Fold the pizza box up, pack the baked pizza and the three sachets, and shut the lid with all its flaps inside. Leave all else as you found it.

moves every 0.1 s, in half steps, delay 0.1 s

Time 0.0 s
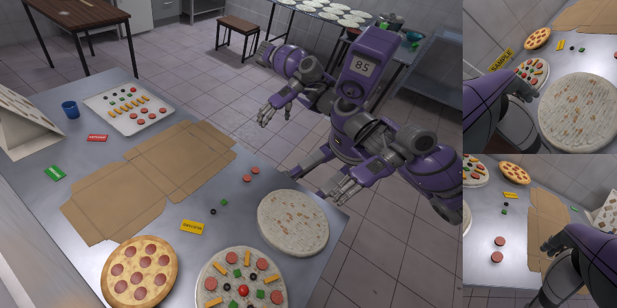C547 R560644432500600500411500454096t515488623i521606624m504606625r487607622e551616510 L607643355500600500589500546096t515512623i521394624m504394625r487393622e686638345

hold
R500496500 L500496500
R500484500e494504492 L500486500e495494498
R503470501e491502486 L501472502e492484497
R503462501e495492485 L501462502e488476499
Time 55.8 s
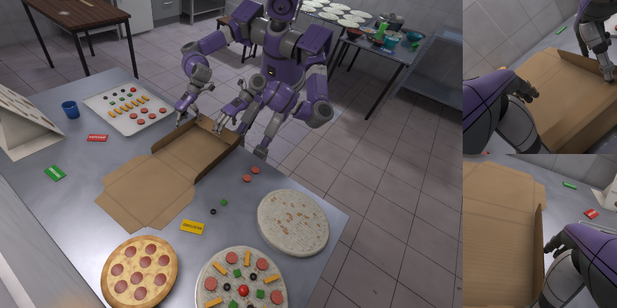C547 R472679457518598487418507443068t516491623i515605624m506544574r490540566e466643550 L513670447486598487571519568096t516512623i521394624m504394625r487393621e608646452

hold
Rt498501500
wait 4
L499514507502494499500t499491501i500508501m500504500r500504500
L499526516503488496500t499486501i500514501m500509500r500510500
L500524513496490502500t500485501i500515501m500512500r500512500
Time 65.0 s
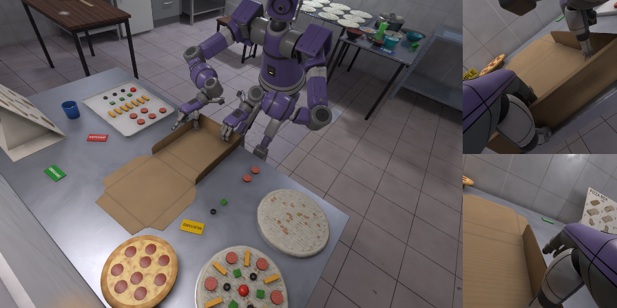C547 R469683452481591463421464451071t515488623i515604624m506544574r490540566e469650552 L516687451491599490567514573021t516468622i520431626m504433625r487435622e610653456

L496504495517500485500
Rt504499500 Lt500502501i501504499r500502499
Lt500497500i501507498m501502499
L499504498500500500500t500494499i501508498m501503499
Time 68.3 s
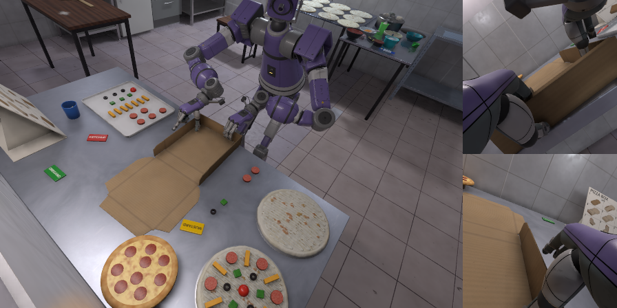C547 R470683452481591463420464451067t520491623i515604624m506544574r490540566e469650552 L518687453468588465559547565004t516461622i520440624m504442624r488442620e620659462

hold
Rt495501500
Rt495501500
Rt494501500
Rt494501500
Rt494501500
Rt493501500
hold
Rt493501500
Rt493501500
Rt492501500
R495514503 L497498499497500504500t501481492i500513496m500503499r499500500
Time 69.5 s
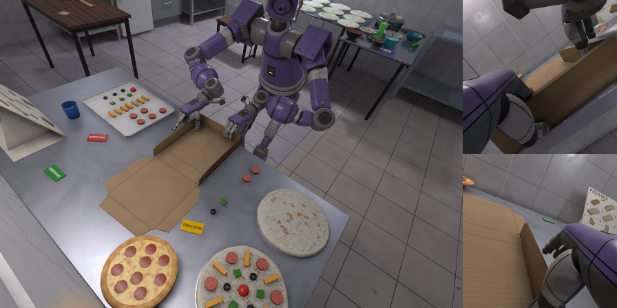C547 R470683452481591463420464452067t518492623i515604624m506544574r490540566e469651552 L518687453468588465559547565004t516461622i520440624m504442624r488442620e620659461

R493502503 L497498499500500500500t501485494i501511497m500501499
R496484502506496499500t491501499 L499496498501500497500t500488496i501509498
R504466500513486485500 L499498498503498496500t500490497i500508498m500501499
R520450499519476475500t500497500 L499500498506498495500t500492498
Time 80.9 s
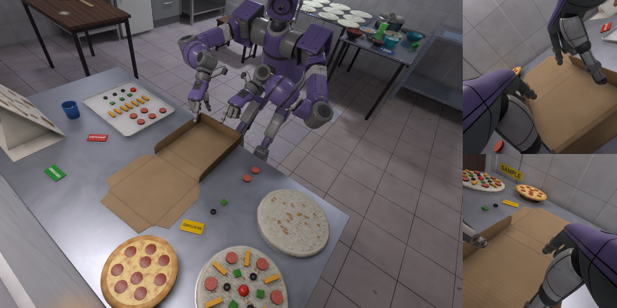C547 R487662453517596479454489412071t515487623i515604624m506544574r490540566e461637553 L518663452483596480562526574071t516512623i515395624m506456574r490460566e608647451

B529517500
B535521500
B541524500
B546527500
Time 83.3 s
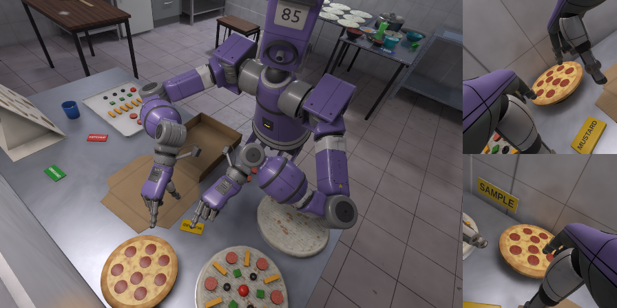C547 R471663339517596480455489412071t515487623i515604624m506544574r490540566e445636438 L502663337483597480562526574071t516512623i515395624m506456574r490460566e592647337

hold
hold
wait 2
R493502495 L497502493
R458516473502506495500 L485508459510500502500
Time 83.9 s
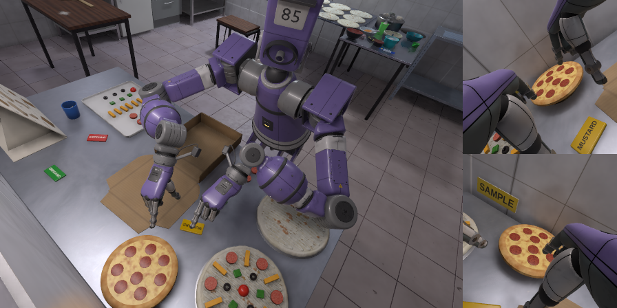C547 R471663338517597480455489412071t515487623i515604624m506544574r490540566e445636438 L502663337483597480562526574071t516512623i515395624m506456574r490460566e592647337

R421530451505514491500 L471516421517500503500
R403538440504516489500 L464520402521500503500
R399536437502516490500 L463520400522500505500
R403534440503518492500 L465520404520500506500e484488494
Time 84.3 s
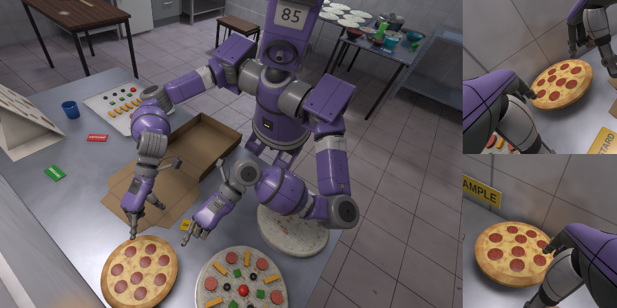C547 R455669328522596481446495416071t515487623i515604624m506544574r490540566e449637430 L495667321482598493562517577071t516512623i515395624m506456574r490460566e592646336

R409532444503516492500 L465520404519500507500e474486492
R441522464502510495500 L464520402520500506500
R476510487 L463520398520500506500
L462518403519500507500
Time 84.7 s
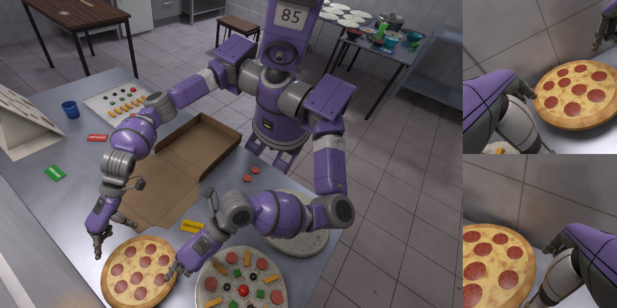C547 R440675319525595481439501421071t515487623i515604624m506544574r490540566e454635422 L489671303479598506562508578071t516512623i515395624m506456574r490460566e586643335

L465518408518500505500
L476512436512500503500
R499500498 L491506471
L499502494
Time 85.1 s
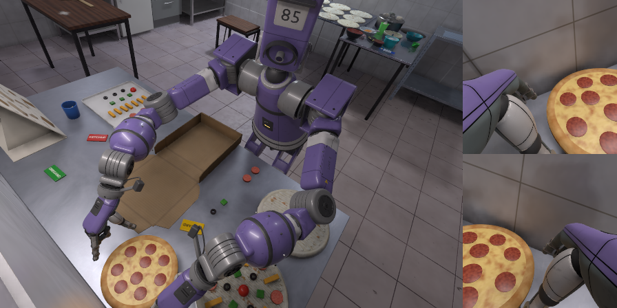C547 R439675318525595481439500421071t515487623i515604624m506544574r490540566e454635421 L482675285476595520562499578071t516512623i515395624m506456574r490460566e571638335

hold
hold
hold
hold
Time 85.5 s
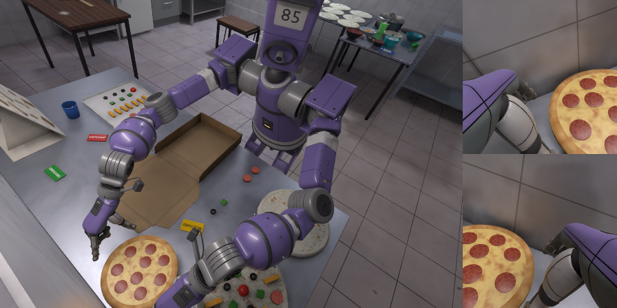C547 R439675318525595481439500421071t515487623i515604624m506544574r490540566e454635421 L482675285476595519562500579071t516512623i515395624m506456574r490460566e571638335

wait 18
Le505488496
Le511474490
Le512468488
L500500500e512466488
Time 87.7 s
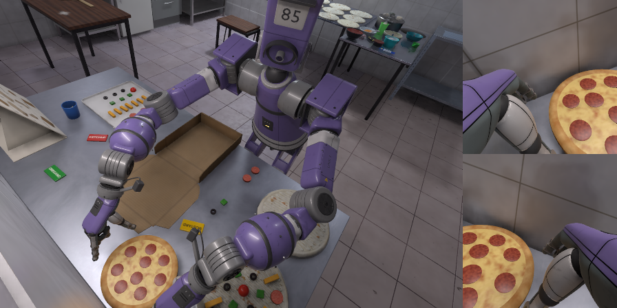C547 R439675318525595481439500421071t515487623i515604624m506544574r490540566e454634421 L482675285476595519562500579071t516512623i515395624m506456574r490460566e573634334

Le508466489
Le506466490
Le505464491
Le503464492
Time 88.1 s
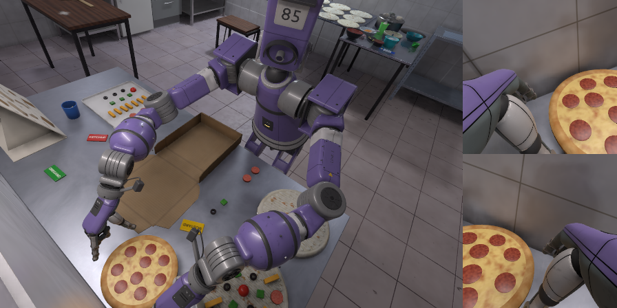C547 R439675318525595481439500421071t515487623i515604624m506544574r490540566e454635421 L482675285476595519562500579071t516512623i515395624m506456574r490460566e574627332

Le502466495
hold
hold
hold
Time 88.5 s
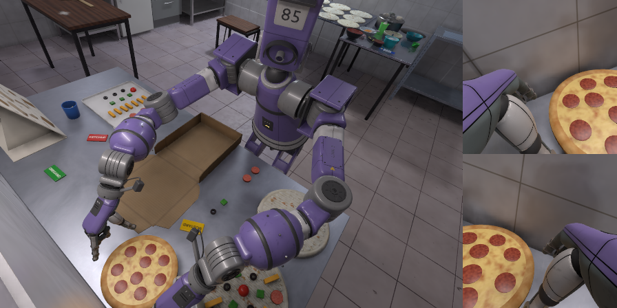C547 R439674318525595481439500421071t515487623i515604624m506544574r490540566e454635421 L482675285476595519562500579071t516512623i515395624m506456574r490460566e574622331

hold
hold
Re495490503
Re490476503
R500500500e488468503
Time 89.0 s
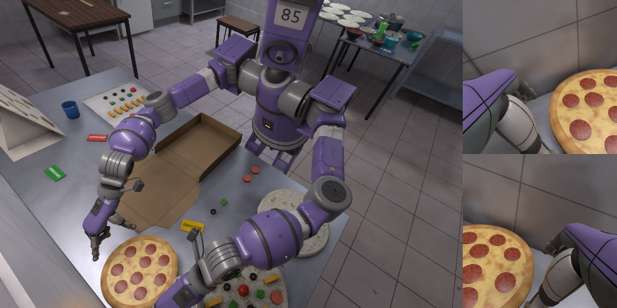C547 R439675318524595481439500421071t515487623i515604624m506544574r490540566e454634421 L482675285476595519562500579071t516512623i515395624m506456574r490460566e574622331

Re489466501
Re489466501
Re491466500
Re495466498
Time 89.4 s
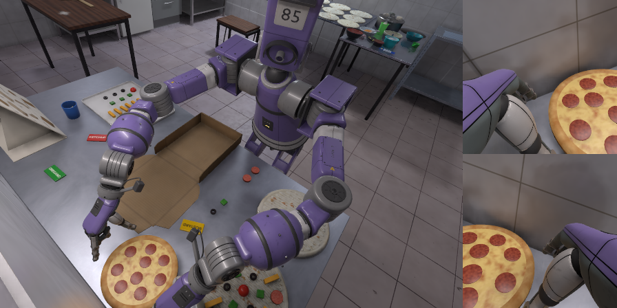C547 R439675318524595481438500421071t515487623i515604624m506544574r490540566e451627422 L482675285476595519562500579071t516512623i515395624m506456574r490460566e574622331

hold
hold
hold
hold
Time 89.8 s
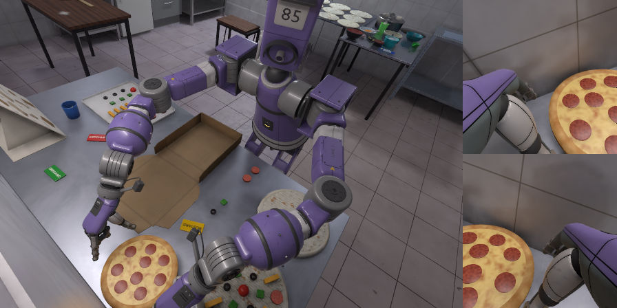C547 R439675318525595481439500421071t515487623i515604624m506544574r490540566e450622422 L482675285476595519562500579071t516512623i515395624m506456574r490460566e574622331

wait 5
Lr501505498
hold
Lr501505499
Lr500503502
hold
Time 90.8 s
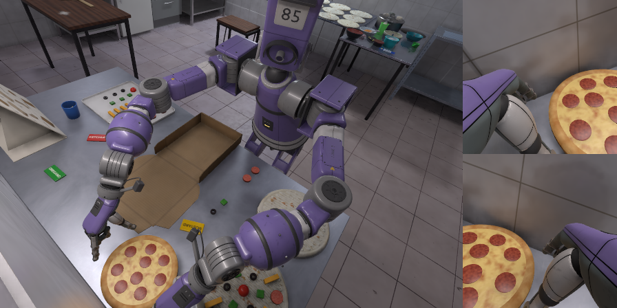C547 R439675318525595481439500421071t515487623i515604624m506544574r490540566e450622422 L482675285476595519562500579071t516512623i515395624m506456574r491465565e574622331

Lr500501502
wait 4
Rr500495498
hold
Rr500495499
Rr501497502
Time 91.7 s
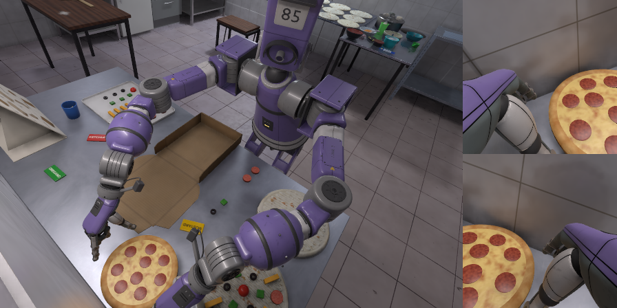C547 R439675318525595481439500421071t515487623i515604624m506544574r490536565e450622422 L482675285476595519562500579071t516512623i515395624m506456574r491467567e574622331

hold
hold
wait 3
R497526504489500485500 L500526500512500516500
R494552505476500469500 L500552500525500530500
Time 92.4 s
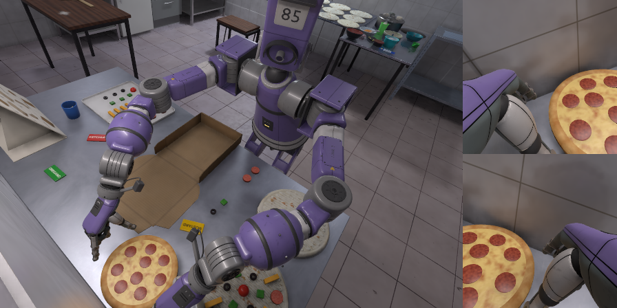C547 R440675318526594480439500421071t515487623i515604624m506544574r491533567e451622422 L481675285474594520562500578071t516512623i515395624m506456574r491467567e574622331

R491558504475500466500 L501558497526500532500
R496546502476500469500 L499548498524500531500
R504536498479502475500 L497536504520500528500
R508528494482502480500 L493528508517498523500
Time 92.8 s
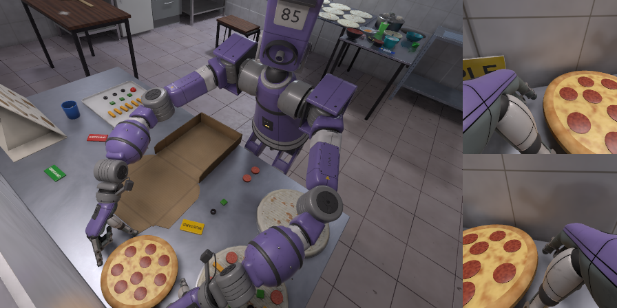C547 R440686318548579463439500421071t515487623i516604624m506544574r491533567e451637426 L480686286452579538562500578071t516512623i515395624m506456574r491467567e575637334

R513518489489502487500 L485518511511498513500
R515510486496502495500e506504490 L482510513
R515502489 L485502511e498496501
R512500492 L491502509500498500500e501494497
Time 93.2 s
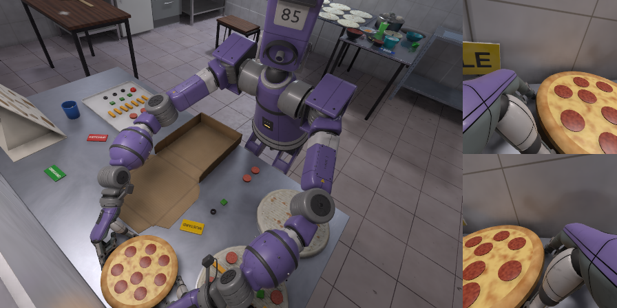C547 R443689315552574458438500422071t515487623i515604624m506544574r491533567e453640425 L477689289447574541561500579071t516512623i515395624m506456574r491467567e573640336

R508498494 L493498503
R506500495499500498500 L495500504
R503496496497500495500 L497496504503500505500
R504492498493500490500 L497490504507500510500
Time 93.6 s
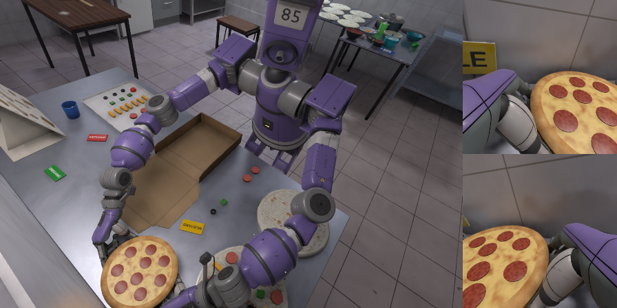C547 R444688314553574458438500422071t514487622i515604624m506544574r491533567e454640425 L476688289446574541561500579071t514512623i515395624m506456574r491467567e573640336

R504486498485500483500 L496486502515500517500
R502482499479500475500 L496480502521500525500
R501476497477500471500 L497478504523500529500
R501470497478502473500 L498470501521500530500
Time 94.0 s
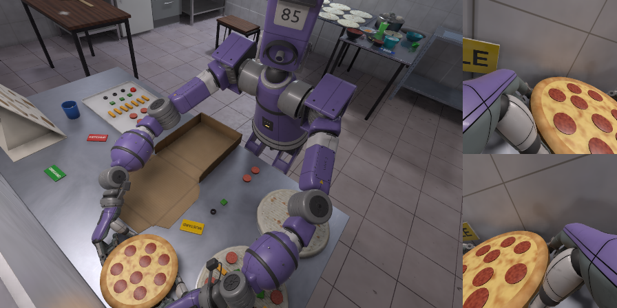C547 R445684314565557449438500422071t514487622i515604624m506544574r491533567e456646426 L475684290435557550561500579071t514512623i515395624m506456574r491467567e572644338

R502458499484500481500 L498460501514500520500t501500500
R504450503492500493500 L500450504506500508500
R509446518497504499500 L508446516503502501500
R520454537500506500500e449476569 L516456530500504500500
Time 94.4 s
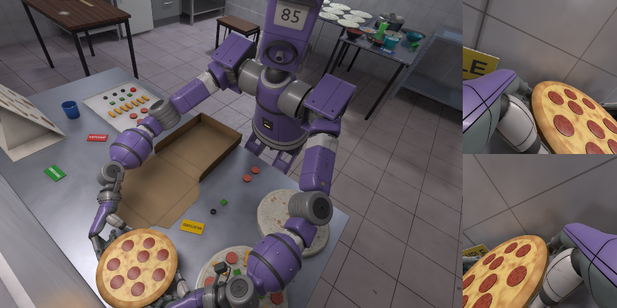C547 R446674315568547444437500423071t514487622i515604624m506544574r491533567e453646431 L475674291430547554561500579071t514512623i515394624m506456574r491467567e576644337

R529472552500506500500 L523472544500506500500e566494489
R535492559500506500500 L527492551500508500500e562498495
R539500563501508497500 L528498553500510500500e559502498
R540500565501508497500e475486572 L529500555500510500500e554504501
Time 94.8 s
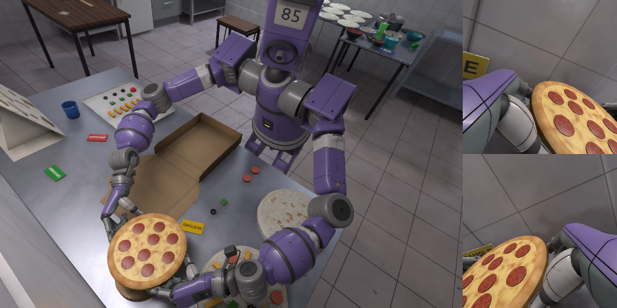C547 R451670325565548441433499426071t514487622i515604624m506544574r491533567e445641444 L480670300433547557565500576071t514512623i515394624m506456574r491467567e587643335

R543500568499506498500e496526575 L530498559501510502500e553502504
R546498573499508498500e509548580 L532498562501510502500
R547498575500510500500e516548581 L534500566500510500500
R546498573500510500500e518542575 L533500564500510500500
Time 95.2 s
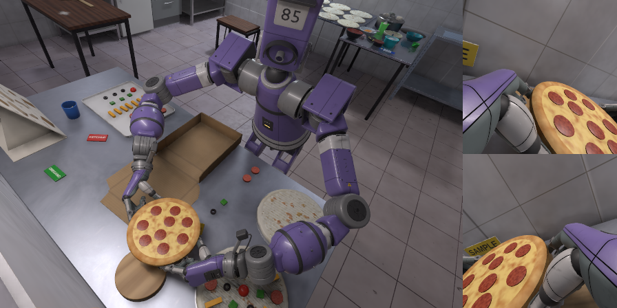C547 R461670343561547436428500431071t514487622i515604624m506544574r491533567e443646465 L488670315437547562570500571071t514512623i515394624m506456574r491467567e602643336

R542498569499508498500 L531498561500510500500
R536500562500508500500 L527502556502510499500
R533500555500506500500 L523498549500508500500
R530500548502506499500 L520500542500506500500
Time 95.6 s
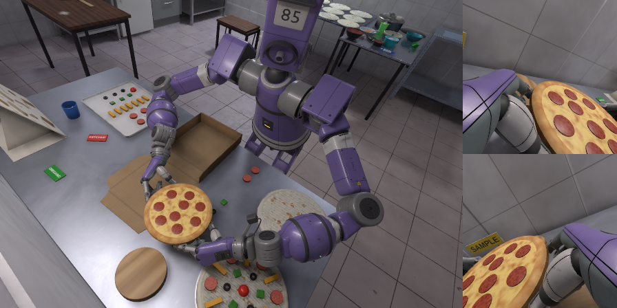C547 R468670355557547432424499435071t514487622i515604624m506544574r491533567e446651476 L493670326441547566574500567071t514512623i515394624m506456574r491467567e609642337

R520500528 L513500527500504500500
R508502512
R500502500 L501500502
hold
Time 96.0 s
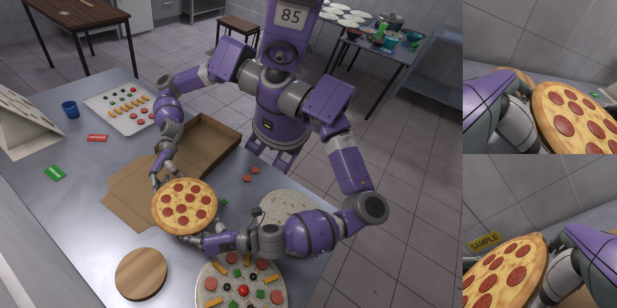C547 R472670361556547432422500437071t514487622i515604624m506544574r491533567e449653482 L496670331442547567576500565071t514512623i515395624m506456574r491467567e613642338

hold
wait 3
L499498503
hold
hold
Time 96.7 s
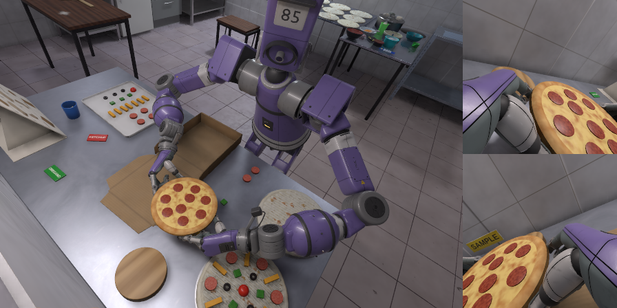C547 R471670360556547432423500437072t514487622i515604624m506544574r491533567e448653482 L496670331442547567576500565071t514512623i515394624m506456574r491467567e613642338

hold
B499499501
B499496502
B498491504
B498487506
B497484508
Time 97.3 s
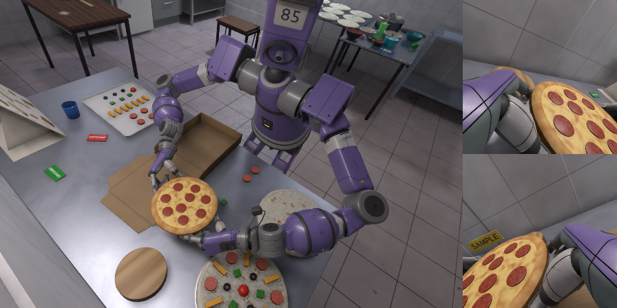C547 R471670361556547432423500436072t514487622i515604624m506544574r491533567e446653484 L496670333442547566575500566071t514512623i515394624m506456574r491467567e612642341

B496481510
L500500500 B495477512
B494473513
B494471514
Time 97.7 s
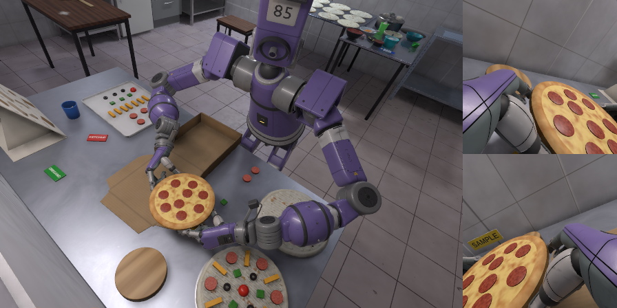C547 R468670365558547434425500434072t514487622i515604624m506544574r491533567e441653486 L494670336440547565573500568071t514512623i515394624m506456574r491467567e610642348

B494469516
B494467517
B493464518
B492463518
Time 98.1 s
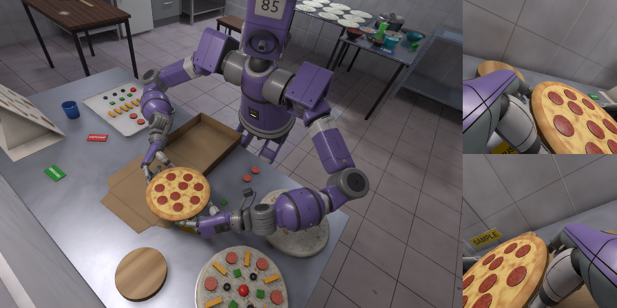C547 R464670371561547437428500431072t514487622i515604624m506544574r491533567e430653490 L490670344437547562570500571071t514512623i515394624m506456574r491467567e606642360

B492462519
B492461520
B493462519
B493462520
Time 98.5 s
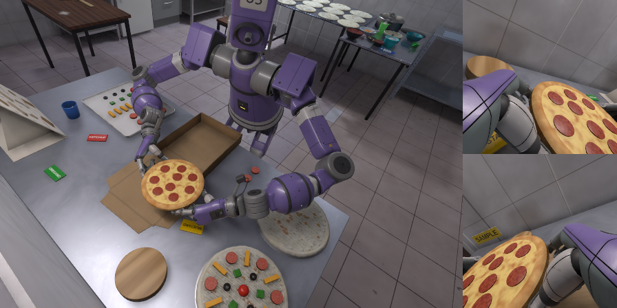C547 R456670379565547441433500426072t514487622i515604624m506544574r491533567e414653497 L485670354433547558565500576071t514512623i515394624m506456574r491467567e598642380

B493463519
B493463519
B493465517
B493467517
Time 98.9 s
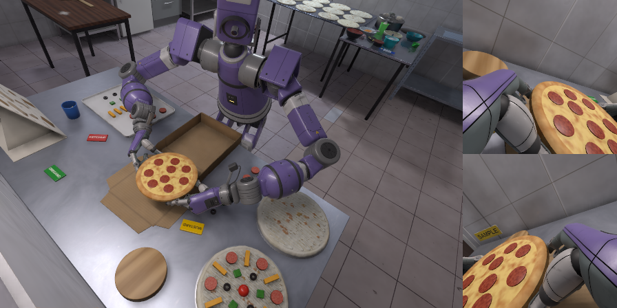C547 R449670385569547445437500422072t514487622i515604624m506544574r491533567e401653500 L479670362430547554561500579071t514512623i515394624m506456574r491467567e591642394

B493469516
B494472514
B495474513
B496477512
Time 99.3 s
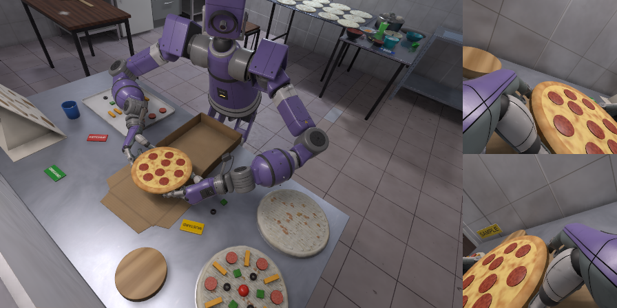C547 R444670390571547447440500420072t514487622i515604624m506544574r491533567e392653502 L475670368428547551558500582071t514512623i515394624m506456574r491467567e587642403

B496480510
B496484508
B497488506
B498492504
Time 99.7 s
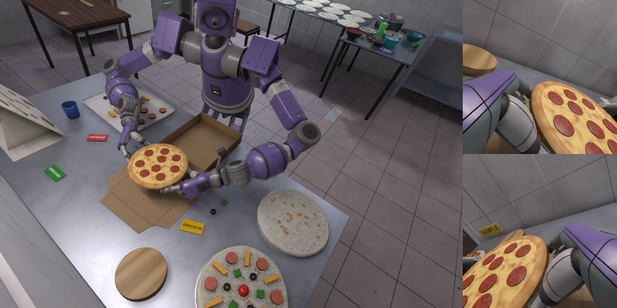C547 R440670393572547450443500418072t514487622i515604624m506544574r491533567e385653504 L472670372426547548555500584071t514512623i515394624m506456574r491467567e582642411

R502500499 B499496502
hold
hold
hold
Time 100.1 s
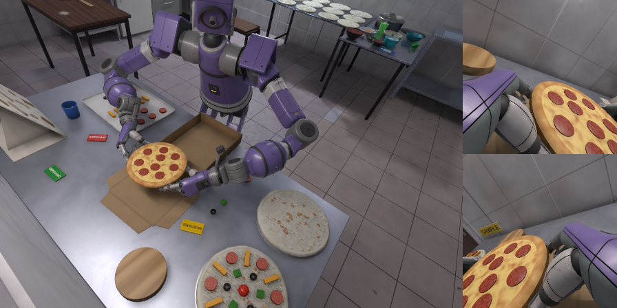C547 R440670394573547450444500417072t514487622i515604624m506544574r491533567e383653504 L471670373426547548554500584071t514512623i515394624m506456574r491467567e581642413

hold
hold
R502514499 L502514499
R505528496 L505530496
R505542496503500505500 L505542496497502495500
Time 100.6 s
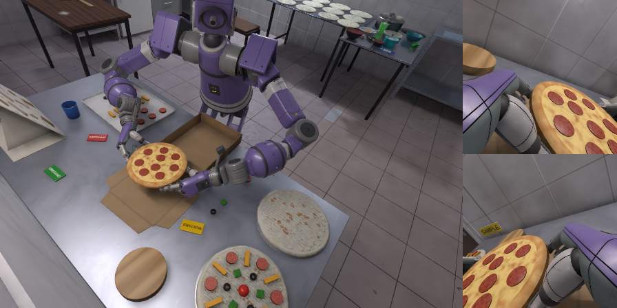C547 R440672394573547450444500417072t514487622i515604624m506544574r491533567e384655504 L472672373426547548554500584071t514512623i515394624m506456574r491467567e581644413

R504548498507500510500 L503548496493500490500
R500550500513500518500 L501550497487500482500
R500544500516500524500 L502544499483500475500
R500530500517500525500 L502530499483500475500
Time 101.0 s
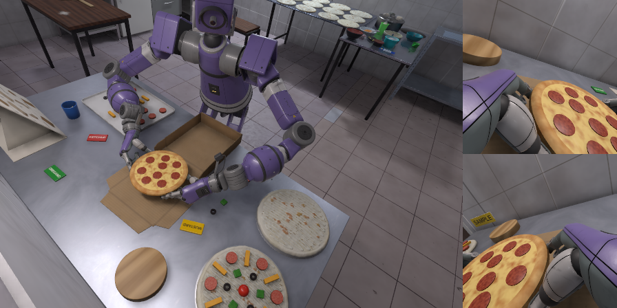C547 R440682394569555453444500417072t514487622i515604624m506544574r491533567e386657503 L472682372430555546555500584071t514512623i515394624m506456574r491467567e579645413

R498522501517500523500 L502522499484500476500
R496514502512500516500 L504514498490500483500e496476487
R497510504507500510500 L505508496493500490500
R495504504 L506504495496500495500
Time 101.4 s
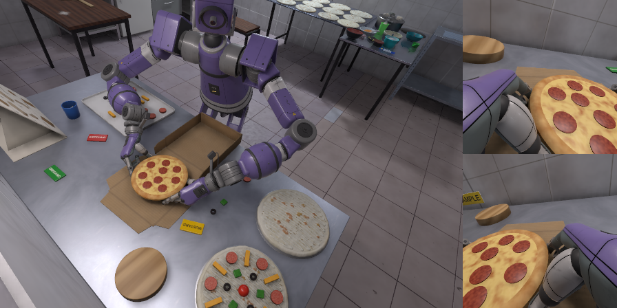C547 R439688394559570460444500417072t514487622i515604624m506544574r491533567e386656498 L473688371441571539555500584071t514512623i515394624m506456574r491467567e579639409

R494500505501500502500 L509500496
R490500507501500502500 L511500495
R492498506 L508500494
R491500504 L508500494
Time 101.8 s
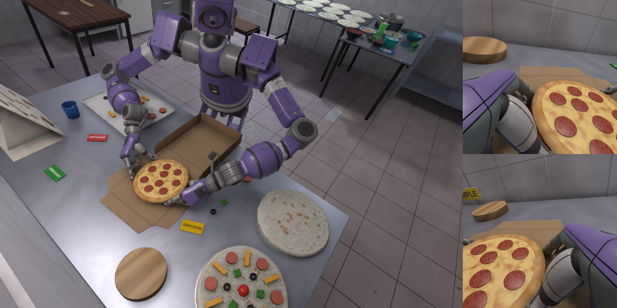C547 R438688395557572461444500417072t515487622i515604624m506544574r491533567e385655500 L475688370442572538555500584072t515512623i515394624m506456574r491467567e579639410

R491502504 L508500494
R494502505 L507502497
R497500504
L502500499
